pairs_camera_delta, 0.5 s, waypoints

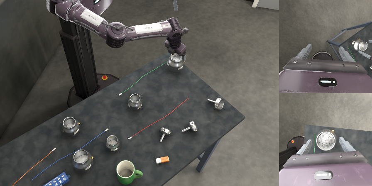R 217 -222 1526, 21 35 91, 75 54 -38, 95. L 221 -543 1623, 26 70 66, 0 69 -73, 95. Base. Camera 1201, 2 -59 -80

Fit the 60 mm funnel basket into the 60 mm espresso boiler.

R: position x=-6 y=-57 z=-92 rotation rx=+0.1 ry=+0.0 rz=+0.0 | L: position x=+0 y=+0 z=+0 | base forward=+0 left=+0 turn_left=-0.1
